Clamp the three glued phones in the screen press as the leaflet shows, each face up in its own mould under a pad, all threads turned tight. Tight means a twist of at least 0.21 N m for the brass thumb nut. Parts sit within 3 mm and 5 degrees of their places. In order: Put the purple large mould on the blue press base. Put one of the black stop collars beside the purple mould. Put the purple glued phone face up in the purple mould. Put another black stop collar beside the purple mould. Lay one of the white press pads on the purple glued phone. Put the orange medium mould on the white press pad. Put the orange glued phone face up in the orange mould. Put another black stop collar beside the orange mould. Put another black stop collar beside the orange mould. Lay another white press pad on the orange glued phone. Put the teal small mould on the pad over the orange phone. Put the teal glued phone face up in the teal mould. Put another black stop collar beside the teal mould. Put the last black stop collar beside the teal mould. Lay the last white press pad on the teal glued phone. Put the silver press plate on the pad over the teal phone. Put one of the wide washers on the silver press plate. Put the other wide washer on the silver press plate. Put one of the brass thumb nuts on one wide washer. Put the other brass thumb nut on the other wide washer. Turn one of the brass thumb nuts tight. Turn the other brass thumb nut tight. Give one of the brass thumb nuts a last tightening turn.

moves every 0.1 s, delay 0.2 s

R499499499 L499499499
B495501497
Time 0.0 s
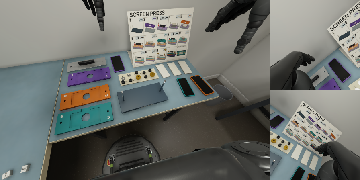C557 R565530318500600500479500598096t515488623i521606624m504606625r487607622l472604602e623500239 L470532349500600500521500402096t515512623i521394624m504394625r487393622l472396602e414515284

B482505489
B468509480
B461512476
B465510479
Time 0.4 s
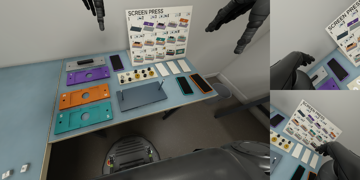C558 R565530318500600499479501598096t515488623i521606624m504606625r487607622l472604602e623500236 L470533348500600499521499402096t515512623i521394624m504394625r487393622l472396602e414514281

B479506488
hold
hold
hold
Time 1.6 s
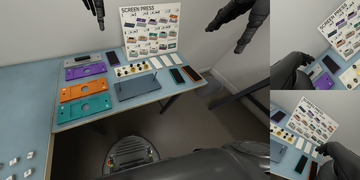C557 R565530318500600500479500598096t515488623i521606624m504606625r487607622l472604602e623500239 L470532349500600500521500402096t515512623i521394624m504394625r487393622l472396602e414515284

hold
R499497498e499504500 L499497498e501501501
Re498508501 Le502504502
Re497514502 Le503508504
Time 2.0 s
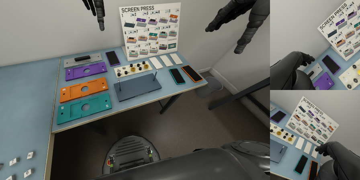C557 R565529318500600500479500598096t515488623i521606624m504606625r487607622l472604602e623500240 L470532349500600500521500402096t515512623i521394624m504394625r487393622l472396602e414515284

R499498499e496516502 Le504510505
Re495517503 L499499499e504510505
R499499499e496514503 Le504509505
Re497510502 L500499499e503507503
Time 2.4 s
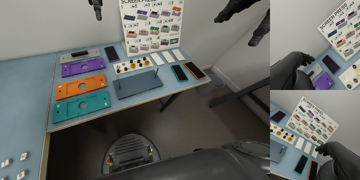C559 R566523315500600499479500598096t515488623i521606624m504606625r487607622l472604602e623497236 L471525345500600500521500402096t515512623i521394624m504394625r487393622l472396602e415511282

hold
L499499498
hold
hold
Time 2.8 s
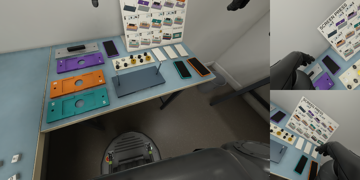C561 R567517312500600500479500598096t515488623i521606624m504606625r487607622l472604602e622497234 L472520342500600500520500402096t515512623i521394624m504394625r487393622l472396602e417508280

hold
hold
R500499499
R502499499500500501500
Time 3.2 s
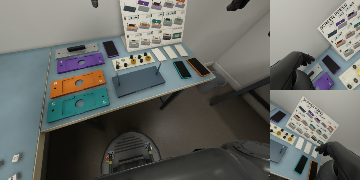C561 R567518312500600500479500598096t515488623i521606624m504606625r487607622l472604602e622497234 L472520342500600500520500402096t515512623i521394624m504394625r487393622l472396602e417508280

R506500500501501503500
R512501503501501505500
R517503505501502508500e513520499
R520504507501502510500e515525499
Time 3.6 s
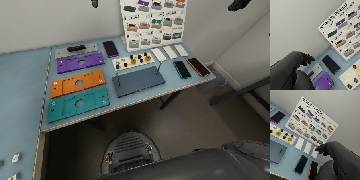C561 R568518312497600500480499598096t515488623i521606624m504606625r487607622l472604602e623498234 L472521342500600500520500402096t515512623i521394624m504394625r487393622l472396602e417508280

R522507508501502511500e516531501
R523511511501501512500e518538505
R522516514501500514500e518542509
R517520518501498515500e517545514
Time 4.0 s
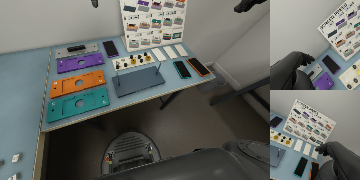C561 R575520315484599501482496598096t515488623i521606624m504606625r487607622l472604602e629507234 L472520342500600500520500402096t515512623i521394624m504394625r487393622l472396602e417508280

R510524521500496515500e515548520
R502527525500494514500e511550529
R492528528499492512500e506548536
R480528530499490511500e501544544
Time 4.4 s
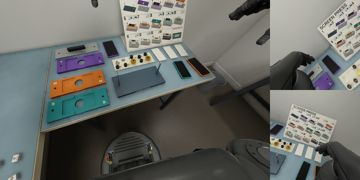C561 R580530324463593500479491597096t515488623i521606624m504606625r487607622l472604602e636528242 L471521342500600500520500402096t515512623i521394624m504394625r487393622l472396602e416508280

R468527532500487509500e494539549
R456523531501485507500e489532553
R446521530501484503500e483523556 L499499498
R437516527502483500500e477512558
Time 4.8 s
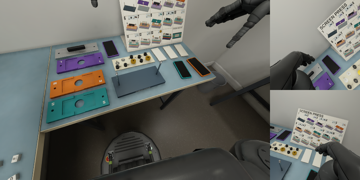C561 R572539334453588494468489594096t515488623i521606624m504606625r487607622l472604602e635540254 L471521342500600500520500402096t515512623i521394624m504394625r487393622l472396602e416508280

R432511523503482497500e473502556
R430507517504482494500e468495555
R430504512505483491500e465486551
R433503508507484489500e464479545
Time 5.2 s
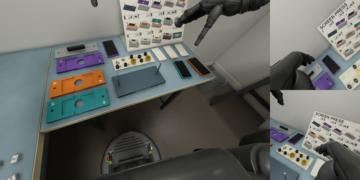C561 R549545343456588485447488584096t515488623i521606624m504606625r487607622l472604602e627546275 L471520342500600500521500402096t515512623i521394624m504394625r487393622l472396602e417508280

R437501505508485488500e465475538
R444500502508487487500e465472532
R452500500509489486500e466471526
R459499499509491486500e468469520
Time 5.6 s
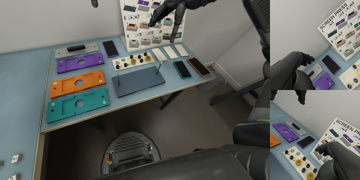C561 R526546347472595485429490570096t515488623i521606624m504606625r487607622l472604602e614539293 L472520342500600500521500402096t515512623i521394624m504394625r487393622l472396602e417508280

R466499498509492487500e471470515
R472499498508494489500e475474511
R479499499507495491500e479479508
R485498500505496493500e484483505
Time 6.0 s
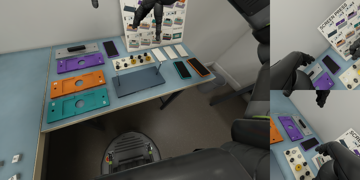C561 R512547347491599494420497560096t515488623i521606624m504606625r487607622l472604602e602528301 L472521342500600500521500402096t515512623i521394624m504394625r487393622l472396602e417508280

R490498499503498495500
R494498499502499498500
hold
hold
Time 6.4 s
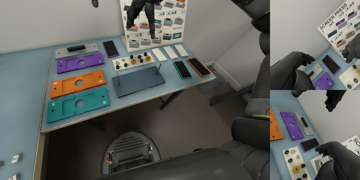C561 R507547347500600499418500557096t515488623i521606624m504606625r487607622l472604602e596521303 L472521342500600500520500402096t515512623i521394624m504394625r487393622l472396602e417508280

hold
R500499498
hold
Lr500501500
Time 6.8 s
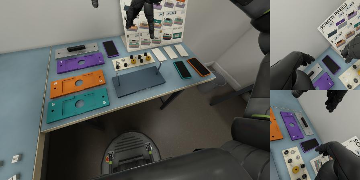C561 R506547348500600500417500556096t515488623i521606624m504606625r487607622l472604602e595521303 L472521342500600500520500402096t515512623i521394624m504394625r487393622l472396602e417508280

Li501500500m501500500r500518501l500505503
Li502500500r501547490l503533506
Li502500500m502500500r502563461l507560489
Lr502544450l507558460
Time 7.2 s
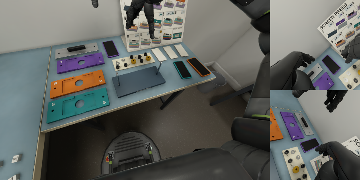C561 R507547347500600500417500556096t515488623i521606624m504606625r487607622l472604602e595521303 L472521342500600500520500402096t515512623i522395624m504394625r487404623l472399604e417508280

Lr501518457l502530455
Ll500506469
Lr501501493l501498489
L499500499r501500498
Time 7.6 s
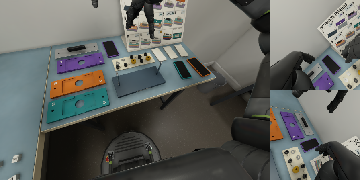C561 R507547347500600500417500556096t515488623i521606624m504606625r487607622l472604602e595521303 L472521342500600500521500402096t515512623i523394624m506394625r489459570l478462567e417508280

L495506499l501500498
L488515500500499500500r500500499
L478530502500498500500l500500499
L469542504500497500500
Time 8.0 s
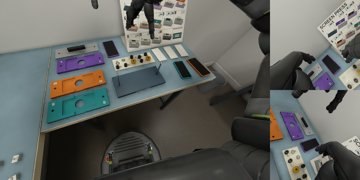C561 R506547347500600500417500556096t515488623i521606624m504606625r487607622l472604602e595521303 L470523342500600500521500402096t515512623i523394624m506394625r490460566l479461560e415510280

L464550504500497500500
L462551504500496500500
L463551504500496500500
L463552504500496500500
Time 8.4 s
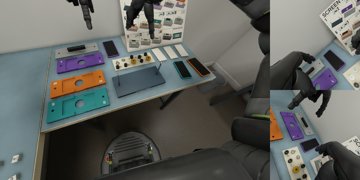C561 R507547347500600500417500556096t515488623i521606624m504606625r487607622l472604602e595521303 L460538344500600500524500403096t515512623i523394624m506394625r490460566l479461560e406517278

L463553504500497500500
L463552504500497500500
L463552504500497500500
L463551504501496500500
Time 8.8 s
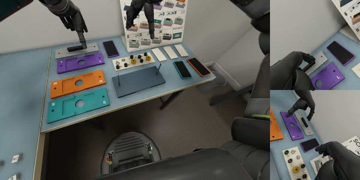C561 R507547347500600500417500556096t515488623i521606624m504606625r487607622l472604602e595521303 L446558346500600500529500404096t515512623i523394624m506394625r490460566l479461560e395529274

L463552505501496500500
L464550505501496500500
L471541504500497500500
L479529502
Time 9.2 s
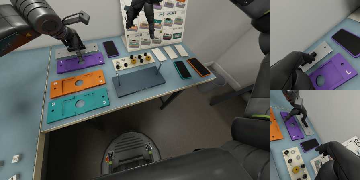C561 R507547347500600500417500556096t515488623i521606624m504606625r487607622l472604602e596521303 L431580348500600500534500406096t515512623i523394624m506394625r490460566l479461560e385542266

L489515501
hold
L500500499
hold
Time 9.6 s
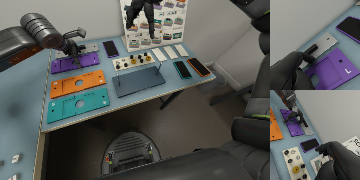C561 R507547347500600500417500556096t515488623i521606624m504606625r487607622l472604602e596521303 L425588349500600500535500406096t515512623i523394624m506394625r490460566l479461560e383546264

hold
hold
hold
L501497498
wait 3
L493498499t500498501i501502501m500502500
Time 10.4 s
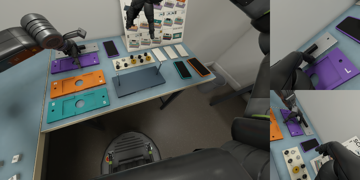C561 R507547347500600500417500556096t515488623i521606624m504606625r487607622l472604602e596521303 L426588348500600500535500406096t515512623i523394624m506394625r490460566l479461560e383546264

L485498499t500496501i500504501
L480498498t500492502i500506502m500504501r500500498l500499498
L481499498t500498500i500501500m500501500r499500500l501500500
L487499498t500502500i500498500r500500501l500500501
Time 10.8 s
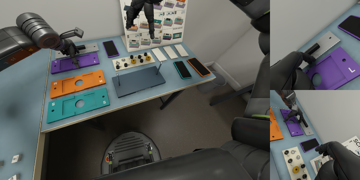C561 R507547347500600500417500556096t515488623i521606624m504606625r487607622l472604602e595521303 L422587348500600500535500406096t515509624i524398625m506395625r490460566l479461560e382546263

L494499499r500500501l500500501
hold
hold
L501503499
